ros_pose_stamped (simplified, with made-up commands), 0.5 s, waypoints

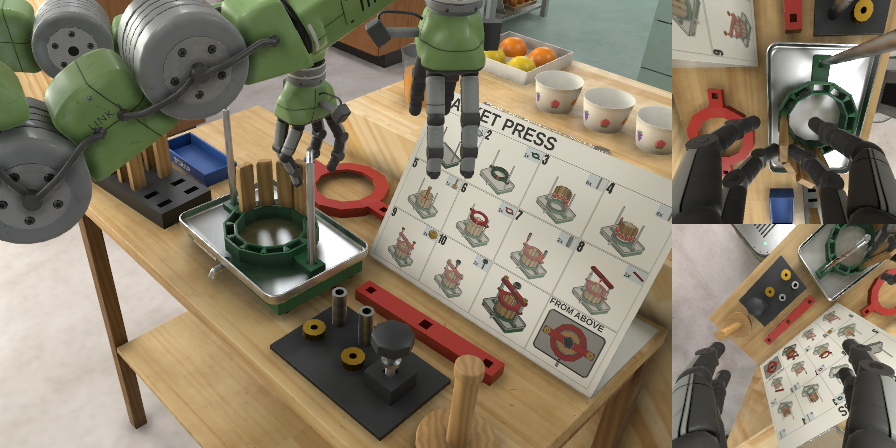R 570 -331 344, 0 1 -100, 64 77 1, 126, tips 18 -74 147, 18 74 147, -18 74 147, -18 -74 147. L 604 -47 160, 0 0 -100, -100 3 0, 53, tips 18 34 147, 18 -34 147, -18 -11 148, -18 11 148. Base. Camera -6 -782 728, 55 60 -58, 74 -67 1
right_pose: {position: {x: 0.5699, y: -0.3306, z: 0.3440}, orientation: {x: 0.340, y: 0.940, z: 0.003, w: 0.000}}
right_gripper: {position: 0.1261}
right_thumb: {thumb_x: 0.0184, thumb_y: -0.0738, thumb_z: 0.1467}
right_index: {index_x: 0.0184, index_y: 0.0737, index_z: 0.1467}
right_middle: {middle_x: -0.0184, middle_y: 0.0737, middle_z: 0.1467}
right_ring: {ring_x: -0.0184, ring_y: -0.0737, ring_z: 0.1467}
left_pose: {position: {x: 0.6037, y: -0.0466, z: 0.1595}, orientation: {x: 0.696, y: -0.718, z: 0.000, w: 0.000}}
left_gripper: {position: 0.0526}
left_thumb: {thumb_x: 0.0185, thumb_y: 0.0343, thumb_z: 0.1467}
left_index: {index_x: 0.0184, index_y: -0.0343, index_z: 0.1466}
left_middle: {middle_x: -0.0184, middle_y: -0.0113, middle_z: 0.1482}
left_ring: {ring_x: -0.0184, ring_y: 0.0111, ring_z: 0.1482}
base: {forward: 0.0000, left: 0.0000, turn_left: 0.000}

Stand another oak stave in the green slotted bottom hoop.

right_pose: {position: {x: 0.5700, y: -0.3307, z: 0.3439}, orientation: {x: 0.340, y: 0.940, z: 0.003, w: 0.000}}
right_middle: {middle_x: -0.0184, middle_y: 0.0736, middle_z: 0.1467}
left_pose: {position: {x: 0.6035, y: -0.0462, z: 0.1482}, orientation: {x: 0.695, y: -0.719, z: 0.003, w: 0.000}}
left_gripper: {position: 0.0531}
left_index: {index_x: 0.0184, index_y: -0.0349, index_z: 0.1466}
left_middle: {middle_x: -0.0184, middle_y: 0.0066, middle_z: 0.1404}
left_ring: {ring_x: -0.0184, ring_y: -0.0068, ring_z: 0.1404}
base: {forward: 0.0001, left: 0.0000, turn_left: 0.000}
